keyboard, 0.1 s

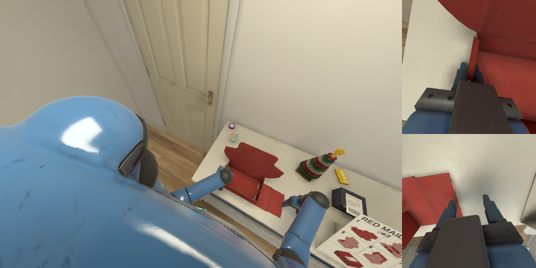R 522 877 119, 0 100 0, 87 0 -49, 64. L 165 888 349, 18 86 48, 87 9 -49, 17. Base. Camera 912, 0 80 60, 100 0 0

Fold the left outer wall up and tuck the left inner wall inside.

L> a5 w2 x8
